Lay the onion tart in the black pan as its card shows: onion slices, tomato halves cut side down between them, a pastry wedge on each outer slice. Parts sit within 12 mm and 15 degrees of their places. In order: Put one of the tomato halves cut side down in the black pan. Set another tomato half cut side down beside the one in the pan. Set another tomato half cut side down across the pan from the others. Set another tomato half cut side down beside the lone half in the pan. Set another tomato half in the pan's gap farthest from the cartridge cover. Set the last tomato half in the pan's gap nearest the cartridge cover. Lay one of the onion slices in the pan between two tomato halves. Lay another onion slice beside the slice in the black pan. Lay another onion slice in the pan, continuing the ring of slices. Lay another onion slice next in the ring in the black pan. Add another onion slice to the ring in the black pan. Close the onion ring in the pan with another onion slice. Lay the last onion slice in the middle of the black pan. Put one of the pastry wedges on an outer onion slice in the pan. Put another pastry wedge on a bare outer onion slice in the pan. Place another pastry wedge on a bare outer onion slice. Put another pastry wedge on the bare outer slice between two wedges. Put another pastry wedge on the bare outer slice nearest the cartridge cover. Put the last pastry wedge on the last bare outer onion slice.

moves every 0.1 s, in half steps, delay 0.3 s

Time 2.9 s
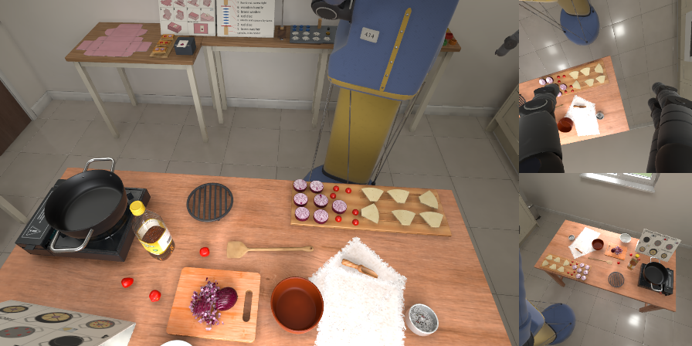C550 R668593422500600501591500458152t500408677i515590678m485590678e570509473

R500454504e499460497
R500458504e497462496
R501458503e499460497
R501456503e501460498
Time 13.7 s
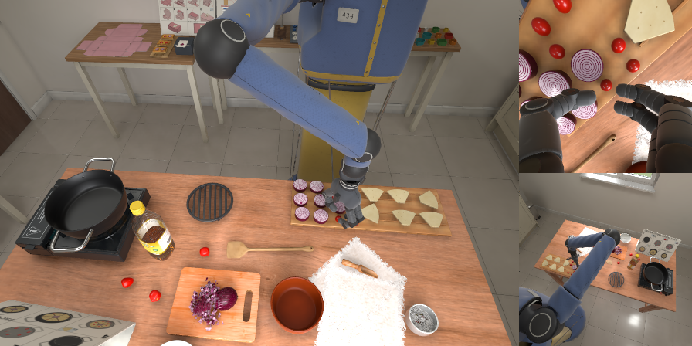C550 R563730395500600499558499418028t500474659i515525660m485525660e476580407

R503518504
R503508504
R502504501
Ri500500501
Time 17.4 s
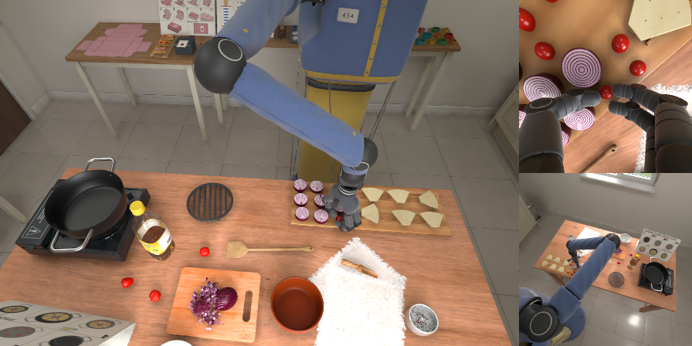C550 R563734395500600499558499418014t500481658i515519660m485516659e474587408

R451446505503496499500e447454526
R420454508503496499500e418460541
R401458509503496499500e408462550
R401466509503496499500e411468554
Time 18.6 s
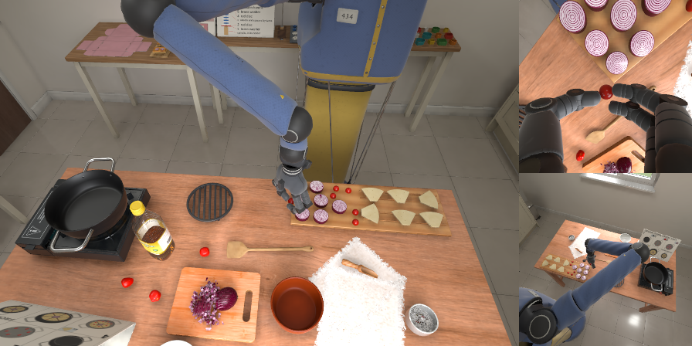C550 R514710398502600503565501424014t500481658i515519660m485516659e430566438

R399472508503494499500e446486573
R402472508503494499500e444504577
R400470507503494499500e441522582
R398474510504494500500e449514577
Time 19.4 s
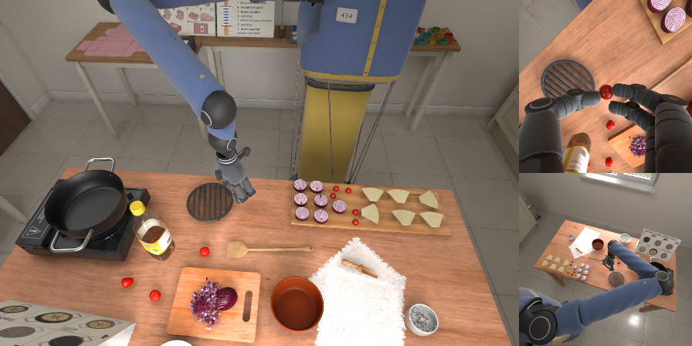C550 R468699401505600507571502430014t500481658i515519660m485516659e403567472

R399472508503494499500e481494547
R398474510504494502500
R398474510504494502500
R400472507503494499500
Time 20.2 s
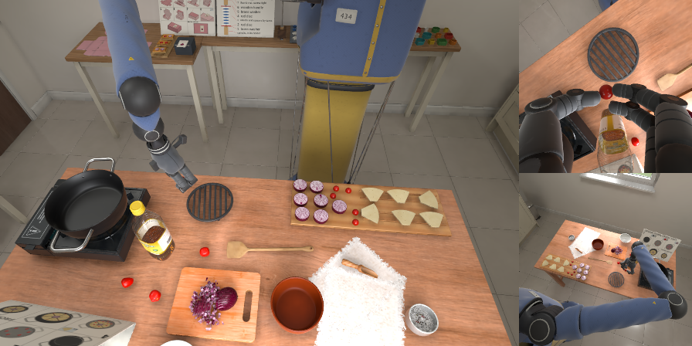C550 R423689404507599511577502436014t500481658i515519660m485516659e394565494

R401472509504494502500e501496498
R401474509504496502500e505486491
R401474509503496499500e507484488
R399472508502496501500e508488482
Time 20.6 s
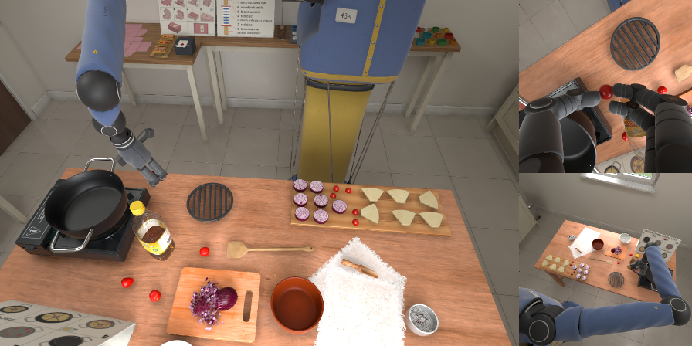C550 R400684405508599513580502440014t500481658i515519660m485516659e393564498

R399474508502496501500e509494475
R404476509502496501500e512494466
R416480508502496501500
R433484506502496501500
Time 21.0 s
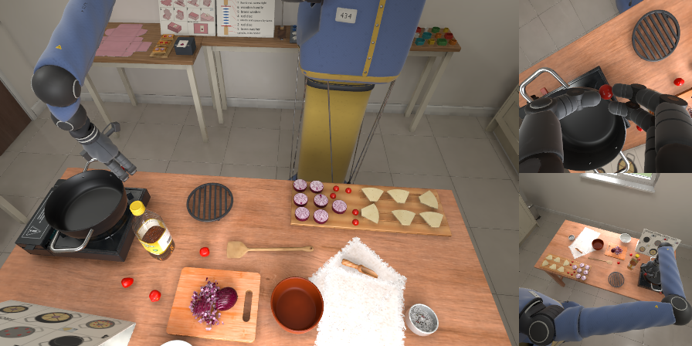C550 R378679406509598515581501442014t500481658i515519660m485516659e394561496

R454490504504496502500
R473494503
R489496503501498503500
hold
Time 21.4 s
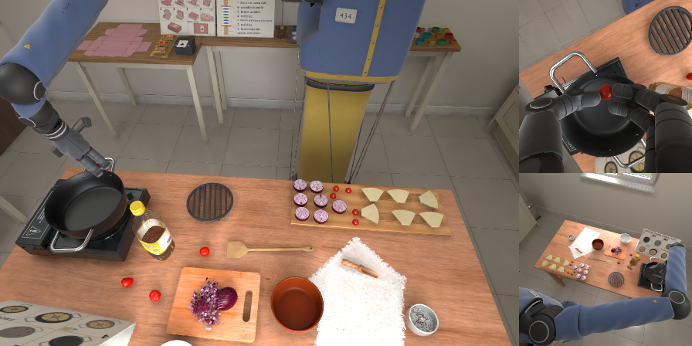C550 R362676407510598516583501444014t500481658i515519660m485516659e396560491

R504496502
hold
hold
hold
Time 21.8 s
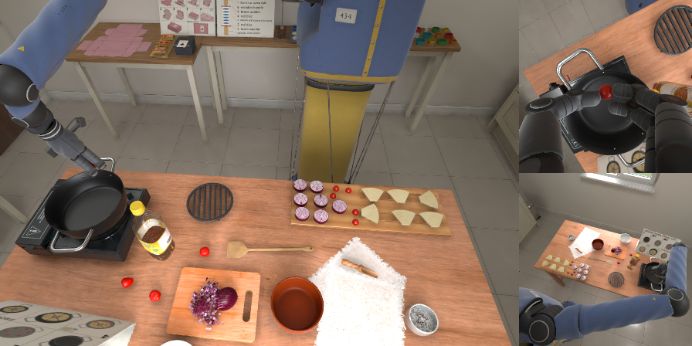C550 R360676408509598517584502445014t500481658i515519660m485516659e396560490

R505520503
R506548501501500498500
R504572500503500499500
R505584498503500499500e512544454
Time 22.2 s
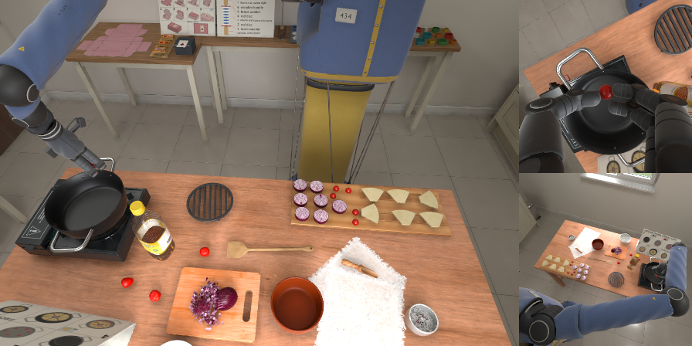C550 R360678407509598517584502445014t500481658i515519660m485516659e396561490

R504590500503500499500e513550452
R504588500e511554460
R505572503
R503552506
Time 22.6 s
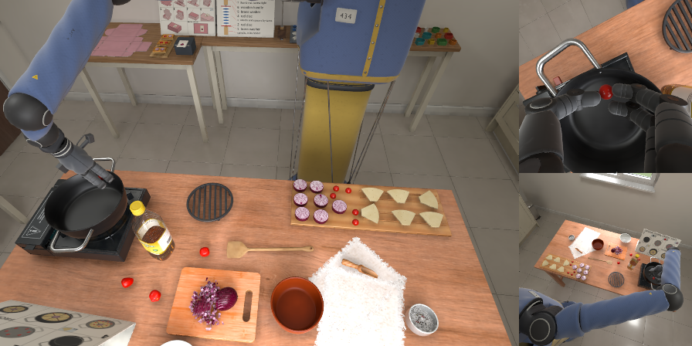C550 R360697407510597520584503445014t500481658i515519660m485516659e398569482

R503530504e502540488
R504520502e501536489
R503512504e505526487
R504506502e506520485
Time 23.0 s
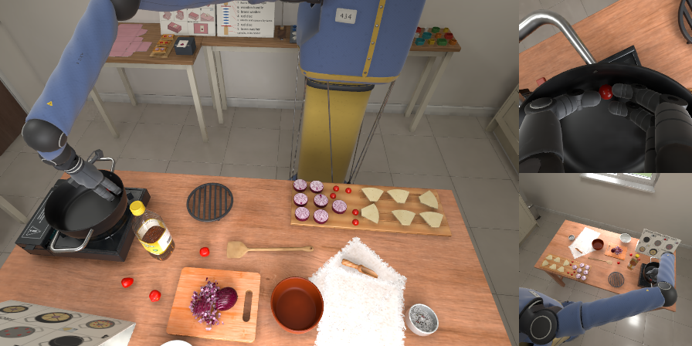C550 R360710407510597520584503445014t500481658i515519660m485516659e398577480

Rt500503499
hold
hold
Rt500502499i500497499
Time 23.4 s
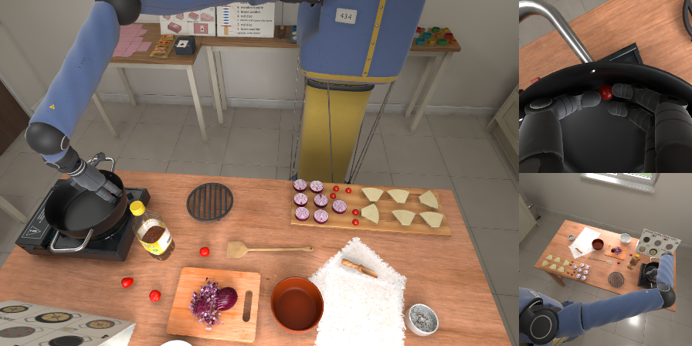C550 R361712407510598519584502445013t500481658i515519660m485515658e398579480

Rt500501500i500499500m500500501
Rt500499500i500501500m500501500
Rt500497500i500502500m500503500
Rt500496500i500504500m500504501
Rt500496500i500503500m500504501
Rt500498500i500501500m500504502
Rt500499500m500505502
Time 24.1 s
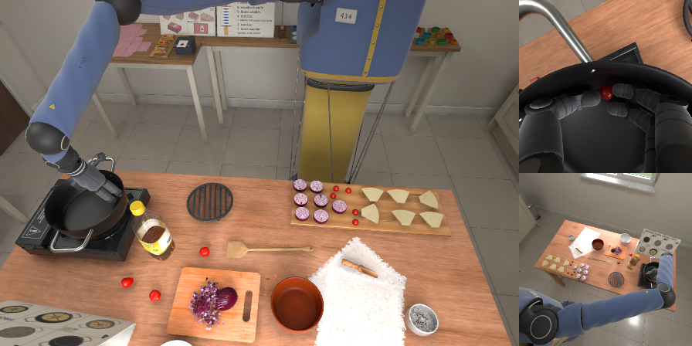C550 R360712407510598519584502445015t500480658i515520660m485515656e398579480

hold
Rt500499500m500505502
R503496504
R503490504m500504502
R504480505m500503502
R505458503m500500501
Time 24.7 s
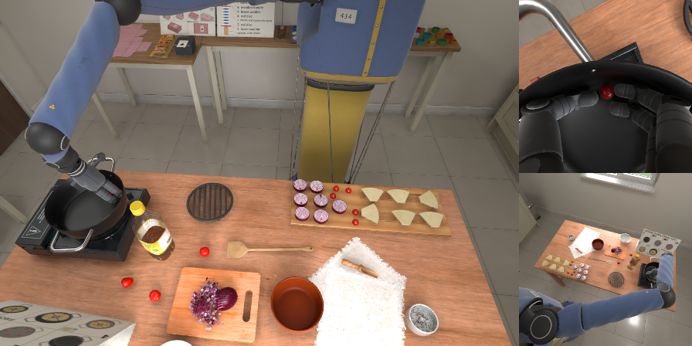C550 R360712407510598519584502445021t500477658i515522660m485518657e398579480

R505436503
R505410503500498500500m500500501
R514400503m500501501e503460504
R549418502500500500500e498462515
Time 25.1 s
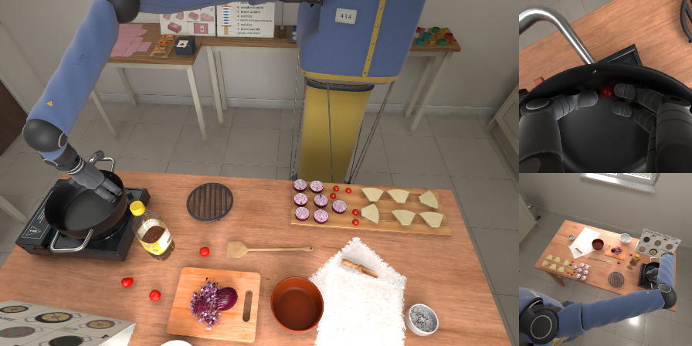C550 R360706407510598519584502445023t500476658i515522660m485521659e397575483

R589448501500500500500
R608474503500498500500m500501500
R612484500
R614492501498500499500e497498510
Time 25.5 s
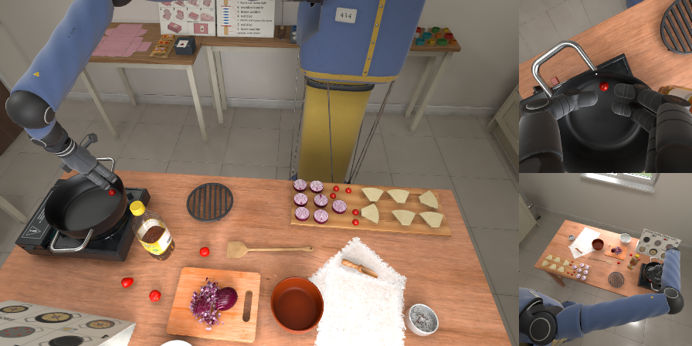C550 R367688407509598518584502446023t500476658i515522660m485521660e395567491

R616496500498500499500e498498508
R618496501498498499500e499502502
R618498501498498499500e501504494
R616500500496498498500e502504492
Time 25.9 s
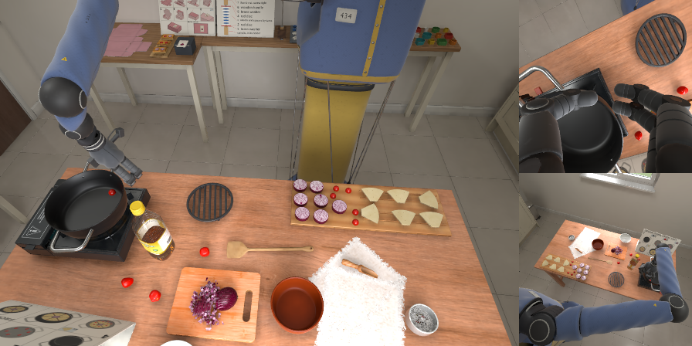C550 R391686407508598517585503447023t500476658i515522660m485522660e393566496

R616502500e504506484
R616502500496498498500e505502482
R616502500e509498475
R615502502498498499500
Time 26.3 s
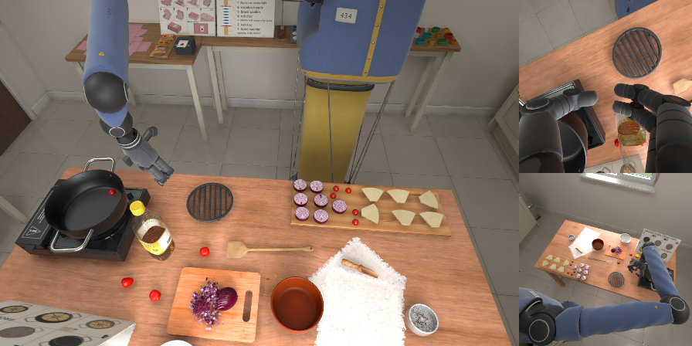C550 R418686407507599515585502448023t500476658i515522660m485522660e393566496

R618504501496498498500
R617504498496498500500
R614506501e520496452
R616506500496498498500
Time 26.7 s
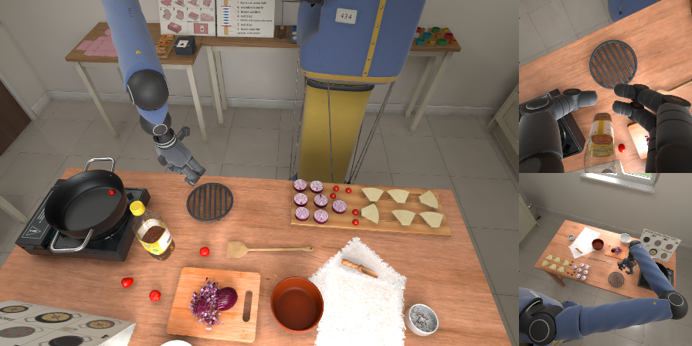C550 R440687407506599513586502449023t500476658i515522660m485522660e396565489

R615504499496498498500
R615506499496498500500e528502440
R616508500e535500432
R616508498496498500500e538504432
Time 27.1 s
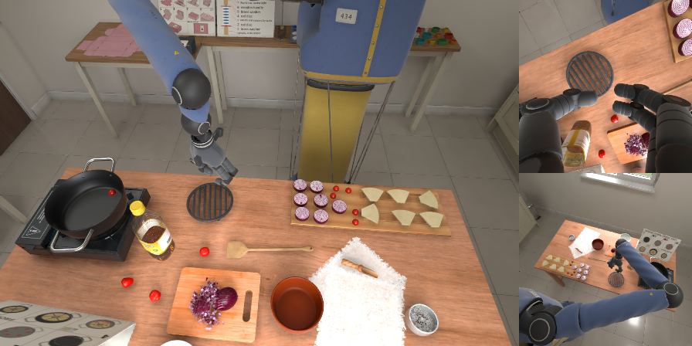C550 R464688407505599511587501451023t500476658i515522660m485522660e401564478

R616510498e540508431
R614512497498498499500e548508426
R614514497496498500500e553510424
R612514496496496500500e558512424
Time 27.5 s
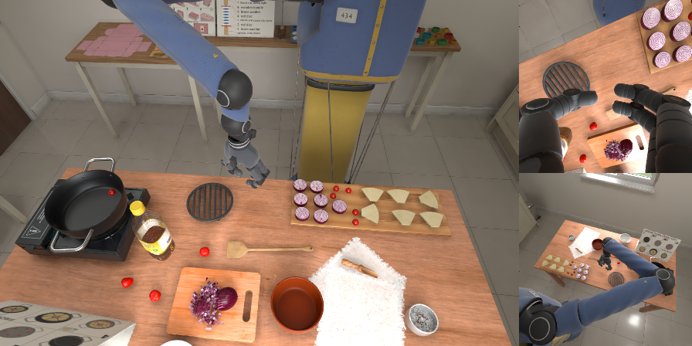C550 R489691407504600508588501452023t500476658i515522660m485522660e410563461

R610516495e566514422
R611520493496498500500e567518425
R611522490496498500500e570522427
R611526490497498501500e581526424
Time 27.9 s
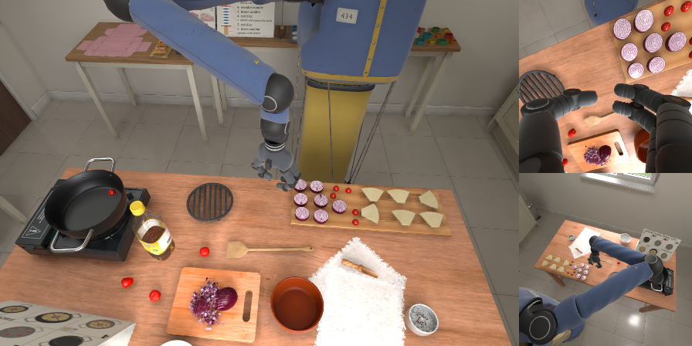C550 R513694406503600507589501453023t500476658i515522660m485522660e425565443

R608526486497498501500e583526429
R610532487496498500500e585532433
R604534485496498500500e586534440
R602540481496498500500e585538444
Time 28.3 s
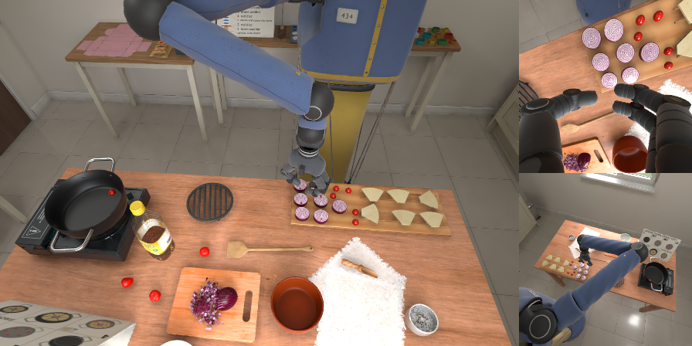C550 R536700403501600505589501455023t500476658i515522660m485522660e444569425

R597546478e587542450
R594552474496498500500
R586558472
R570554472
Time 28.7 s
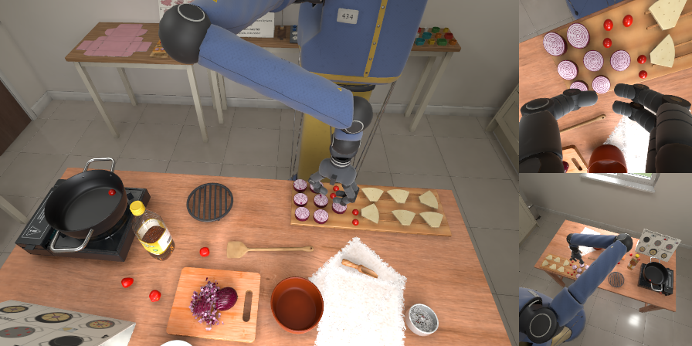C550 R559709399501600503590500456023t500476658i515522660m485522660e465577412

R549546477497500501500
R530534482496498500500
R519522490496498500500
R509508496e510504494
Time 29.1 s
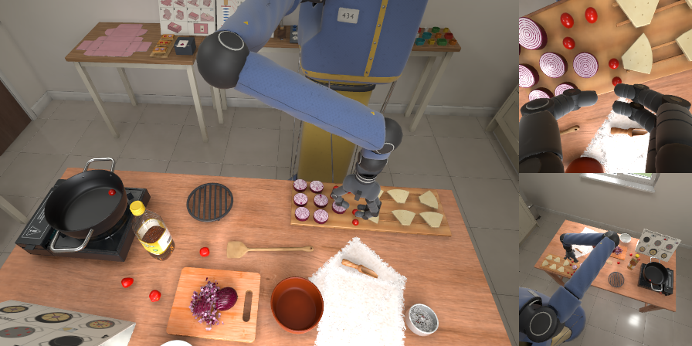C550 R576721393500600502590501456023t500476658i515522660m485522660e481587405

hold
hold
hold
hold
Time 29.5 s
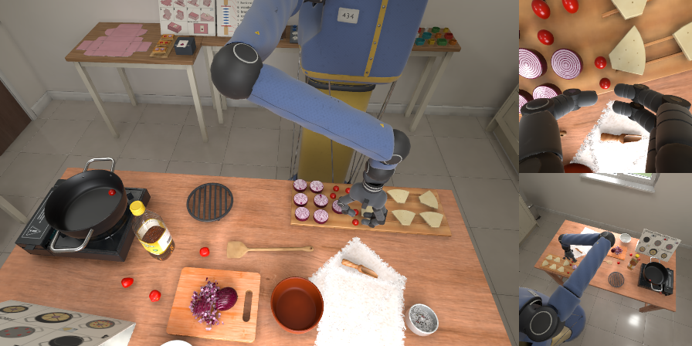C550 R579726391500600500590500457023t500476658i515522660m485522660e484588404

R500512500t500498500i500502500m500502500
R500526500
R500534500
R499532502
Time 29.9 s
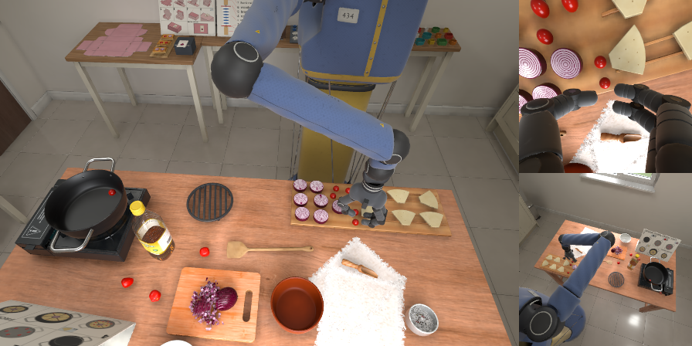C550 R579726391500600500590500457024t500476658i515523660m485523660e484589404

R501530503499500502500
R502524501
R504518502
R503510504
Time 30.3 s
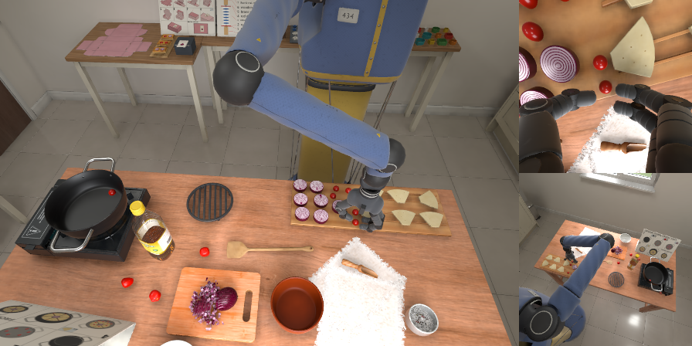C550 R578734391500600500590500457027t500474658i515524660m485524660e485595404

hold
R501500503i500501501
hold
Ri500501501m500501501
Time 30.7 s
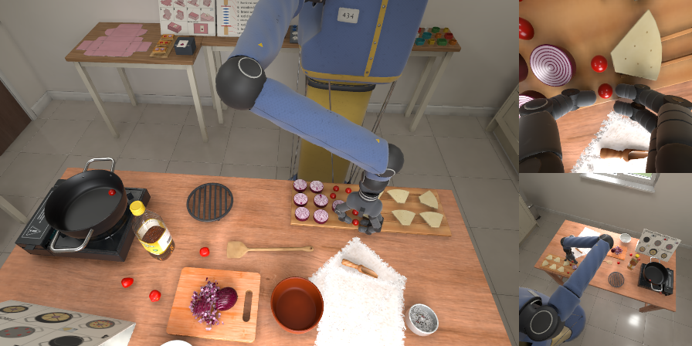C550 R579737391500600500590500457027t500474658i515524659m485524660e485597404

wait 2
Rt500505501i500493501m500492501
Ri500491501m500490501
Ri500495500m500495500
Rt500503500i500495500m500496500
Rt500499500i500499500m500499500
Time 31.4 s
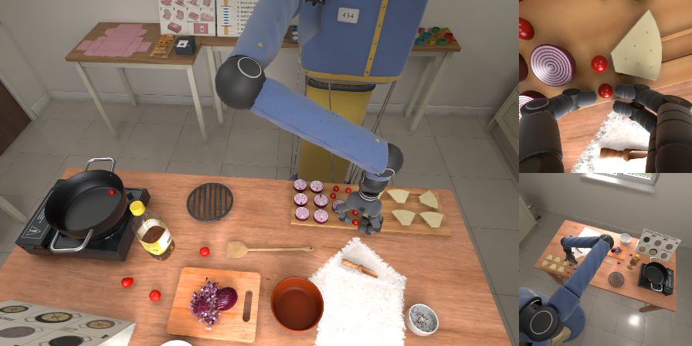C550 R579736391500600500590500457018t500478659i515519660m485518660e485597404

Rt500500499i500498499m500498499
Rm500498499
Rt500503499i500497500m500497499
Ri500497500
hold
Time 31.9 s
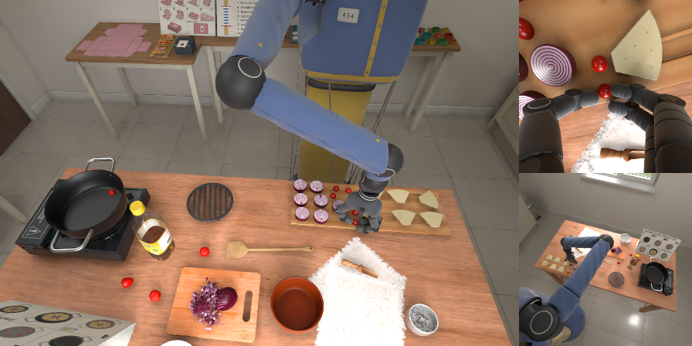C550 R578737391500600500590500457015t500478658i515517659m485515660e486597404

Ri500496500m500499500
R502498501t500503499i500496499m500499500
R502494501
R501486503e498486499
R503476504
R504460502500498500500
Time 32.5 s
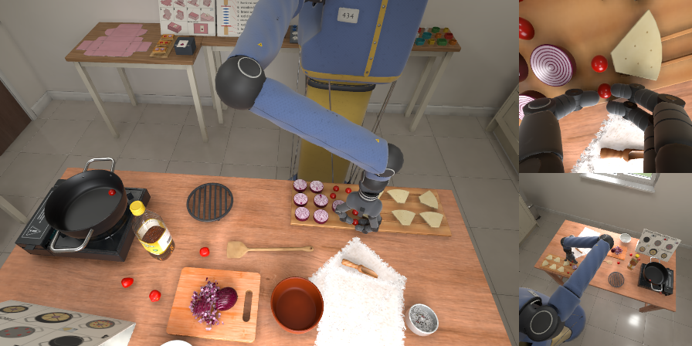C550 R578736391500600500590500457013t500479658i515517660m485512659e485597404

R504442502502496501500
R489430503502494501500
R466428504502494501500
R438434505502494501500e437442523
